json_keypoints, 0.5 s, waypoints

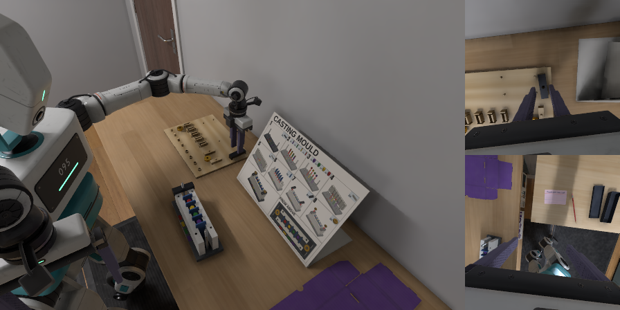R 320 -300 313, 0 0 -100, -82 -57 0, 128. L 567 414 57, -1 -1 -100, 62 -79 0, 35. Base. Camera 599 -490 822, -4 74 -67, 100 6 0
{"right": {"points": [320.0, -299.9, 433.5, 380.6, -257.8, 313.4, 259.3, -342.5, 313.6]}, "left": {"points": [567.8, 415.2, 176.7, 583.9, 392.9, 56.8, 550.2, 436.1, 56.7]}, "base": [0.0, 0.0, 0.000]}

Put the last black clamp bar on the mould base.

{"right": {"points": [319.7, -299.7, 433.4, 380.2, -257.7, 313.1, 258.9, -342.4, 313.6]}, "left": {"points": [569.9, 413.5, 154.3, 587.1, 392.0, 34.3, 553.4, 435.2, 34.2]}}
